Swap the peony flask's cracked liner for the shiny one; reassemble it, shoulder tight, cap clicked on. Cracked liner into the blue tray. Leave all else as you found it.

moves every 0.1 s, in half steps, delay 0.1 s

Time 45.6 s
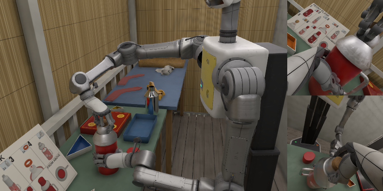C523 R447633478500600500581500441054t513515634i526585635m507586635r489544567e475567554 L447669478458531585590500544098t510505633i526390633m507391636r490391632e568660406

R502498501500446500500t503537491r500501497 Lt487471500
R502498501500430500500t503537491r500501497 Lt487471500
R503498499502414501500t503537491m500481495r500501497 Lt487471500m500516500
R503498499502404501500t503537491r500501497 Lt487471500
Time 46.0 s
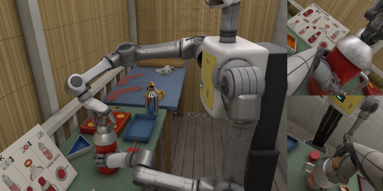C523 R446633478500600499596500472054t513515634i526585635m507585635r489545564e474567545 L447669478458531585590500544098t510505633i526390633m507391636r490391632e568660407

R503498499502398501500t503537491 Lt487471500
R502498501502396501500t503537491r500501498 Lt487471500
R502498501502398501500t503537491r500501499e508458433 Lt487471500
R504498501502398501500t503538491 Lt487471500
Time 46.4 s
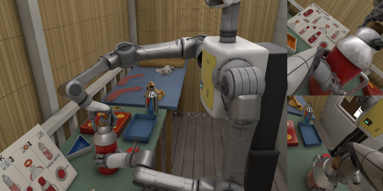C523 R446633478500600499591500542054t513514634i526585635m507585635r489546561e474562528 L447669478458531585590500544098t510505633i526390633m507391636r490391632e568660407

R504498501501396503500t503538491 Lt487471500
R504498501501396503500t503538491m499482495 Lt487471500
R504498501502396501500t503538491e506446487 Lt487471500
R504498501502398501500t503538490 Lt487471500
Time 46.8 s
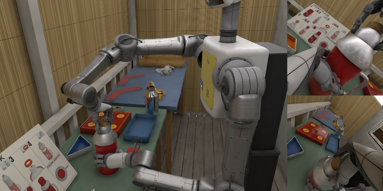C523 R446633477500600500529500596054t513514634i526584635m507585635r489546560e475548521 L447669478458530585590500544098t510505633i526390633m507391636r490391632e568660407

R504498501500398500500t503538490 Lt487471500
R504498501500396500500t503538490 Lt487471500
R503498503500396500500t502537491e502460543 Lt487471500
R504498501500396500500t502537491 Lt487471500
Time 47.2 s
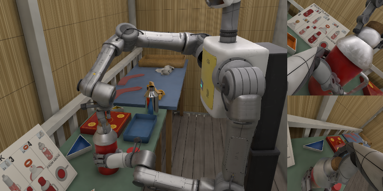C523 R446633477500600500456500590054t513515634i526585635m506585635r489546560e476538526 L447669478458530585590500544098t510505633i526390633m507391636r490391632e568660407

R504498501497398501500t502537491 Lt487471500
R506498502497398501500t502537491 Lt487471500
R505498504498398499500t502537491 Lt487471500
R505498504500398500500t502537491 Lt487471500
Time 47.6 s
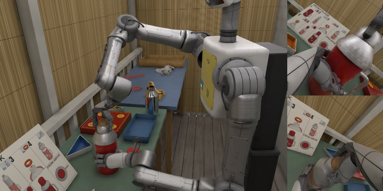C523 R446633477500600500407500536054t513515634i526585635m506585635r489546560e478530539 L447669478458530585590500544098t510505633i526390633m507391636r490391632e568660406

R505498504498396499500t502537490 Lt487471500
R506498502498396499500t502537490e515486581 Lt487471500
R505498504496404499500t502537491 Lt487471500
R506500502496412499500t502537491 Lt487471500
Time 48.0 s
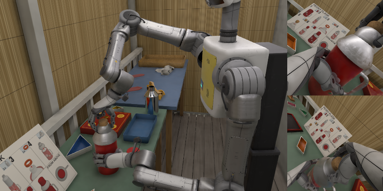C523 R446633477500600501404500471054t513515634i526585635m506586635r489546560e480528552 L447669478458531585590500544098t510505633i526390633m507391636r490391632e568660406

R508500503497424497500t502537491e513474513 Lt487471500
R506498502498444499500t502537491 Lt487471500
R502498501498464499500t501536491e501504509 Lt488471500i500506501
R502500501498472499500t501537491 Lt488471500r500510502
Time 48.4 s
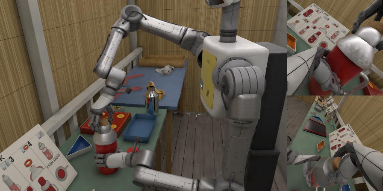C523 R447632477499600501435500424054t513515634i526585635m506586635r489546560e482523556 L447669478458531585590500544098t510505633i526390633m507391636r490391632e568660407

R507500498496474499500t501537491m500481495e492588575 Lt488471500
R506498500496476499500t501537490e495642608 Lt488471501i500506502
R502494507t501537490e502624589 Lt488471501r501509501
R499490508498496499500t501537491e505568548 Lt488471500
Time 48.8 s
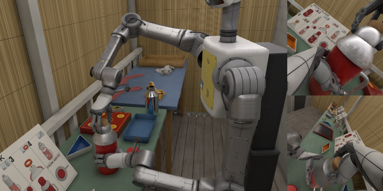C523 R447632477499600501449500414054t513515634i526585635m507586635r489546560e481537569 L447669478458531585590500544098t510505633i526390633m508391636r490391632e568660406

Rt501537491 Lt488470500
Rt501537491 Lt488470500
Rt501537491 Lt488471500
Rt501537490 Lt488471500
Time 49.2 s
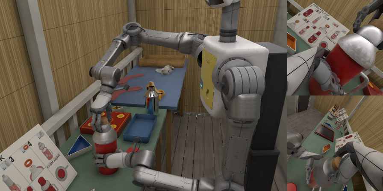C523 R447631478500600500450500413054t513515634i526585635m507586635r489546560e482545575 L447669478458531585590500544098t510505633i526390633m508392636r490391632e568660406

R503494499t501537490 Lt492479502i500505501m500512501r500507501
R503472497t501537491e505538523 Lt497493501i500502500m500504500r500502501
R503452499t501537491e508556532 Lt500499500i500499500m500499500r500499500
R501460504t501537490e507546523 Lt500499500
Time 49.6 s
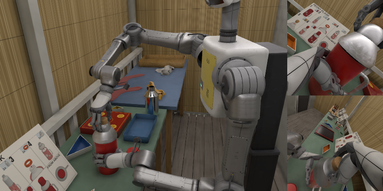C523 R447628477500600500450500413054t513515634i526585635m507586635r489546560e483551578 L447669478458530586590500544100t509507633i526390633m508391636r490391632e568660406

Rt501537490e502520507 Lt500500501i500499500m500499500r500499500
R503496499t501537490 Lt500501500i500499500r500499500
Rt501537490 Lt500502500i500497500m500497498r500497498
Rt501537491 Lt499505499i500494500m500492496r500493496
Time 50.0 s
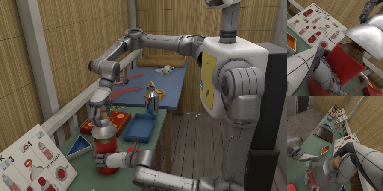C523 R447624478500600500450500413054t513515634i526585635m507586635r489546560e483553580 L447669478458531585590500544104t509509633i526387633m507389636r490389632e568661407

Rt501537491 Lt499508497i499493498m499489494r499489494
Rt500537491 Lt499511494i499494496m499488493r499488493
Rt500537490 Lt499513492i499492494m499489492r499489493
Rt500537490 Lt498516491i500492494m500489492r499490492
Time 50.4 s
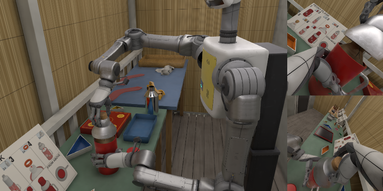C523 R447624478500600500450500413054t513515634i526585635m507586635r489546560e484553580 L447669478458531585590500544104t508519629i525380631m507378630r489378626e568661407

Rt500537491 Li500491493m500489491r500490492
Rt500537491 Lt500505495i500493493m500491492r500492493
R502494501500502500500t500537490 Lt500499499i500495496m500496496r500494495
R502478501500508500500t500537490 Lt500497500m500499500r500498498
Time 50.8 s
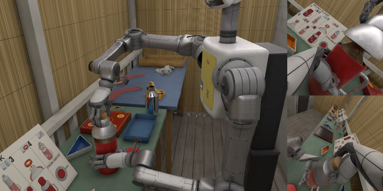C523 R447624478500600500450500413054t513515634i526585635m507586635r489546560e484553580 L447669478458531585590500544104t506534619i525368621m507363618r489364615e568661407

R504458501500516500500t500537490i498481496 Lm500502502r500501501
R503444505500518500500t500537491 Lr500502502
R497440516500518500500t500537490 L503498497m500503503r500502502
R489448540500516500500t500537490 L506494487m500502502r500502502
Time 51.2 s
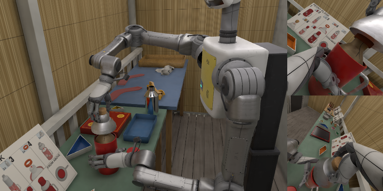C523 R446616479500600500441500419054t513515634i526585635m507586635r489546560e485545581 L447669478458531585590500544104t506532620i525366621m507364619r489364615e568660406

R480460565502514501500t500537490 L512490477
R475484580502514501500t500537491 L518488470
R474510584500514500500t500537491 L520486465
R475542580500514500500t500537491 L525482451
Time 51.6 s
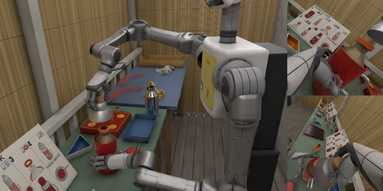C523 R442610490500600500434500425054t513515634i526585635m507586635r489546560e490543588 L449667474458531585590500544104t506532620i525366621m507366621r489366617e570660403

R478566571500514500500t500537491 L531478439
R483582558500514500500t500537491 L530478442
R487592544500516500500t500537491e503540511 L523482455
R491598533502516501500t500537491e497540503 L515490475
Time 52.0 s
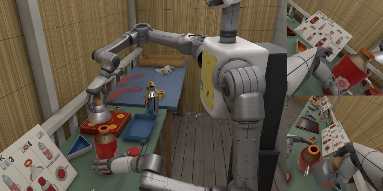C523 R437625507500600499425500433054t513515634i526585635m507586635r489546560e495551597 L455663462458531585590500544104t506532620i525366621m507366621r489366617e577657391

R494602525502516501500t500537491e490548492
R496606520500516500500t500537491e489556490 L503500499
R497604514499514502500t500537491
R499604508501514503500t500537491
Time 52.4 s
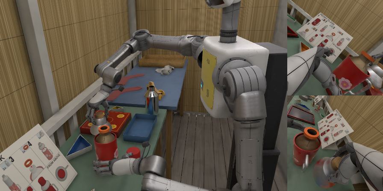C523 R435647512501600500418500443054t513515634i526585635m507585635r489546560e493562596 L456662460458531585590500544104t506532620i525366621m507366621r489366617e577656389

R501604504501516503500t500537491
R502594501501512503500t500537491
R503580499499508502500t500537491
R503556499t500537491
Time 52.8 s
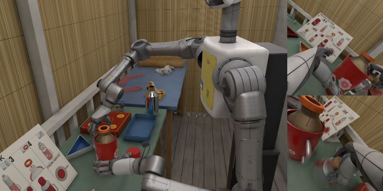C523 R434668513500600500413500450054t513515634i526585635m507585635r489546560e492576593 L456662460458531585590500544104t506532620i525366621m507366621r489366617e577656389

R503536499502502501500t499537491
R503516499t499537491
Rt499537491
R503498499t499537491m500482496
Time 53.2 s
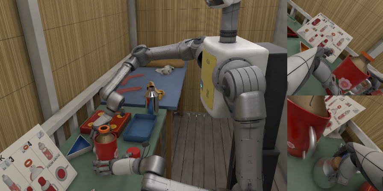C523 R435675513500600500413500452054t513515634i526584635m507585635r489546560e492580591 L456662460458531585590500544104t506532620i525366621m507366621r489366617e577656389

Rt499537491
Rt499537491
Rt499537490m500482495
Rt499537490
R501498498t499537490
Rt499537491
R503498499t499537491
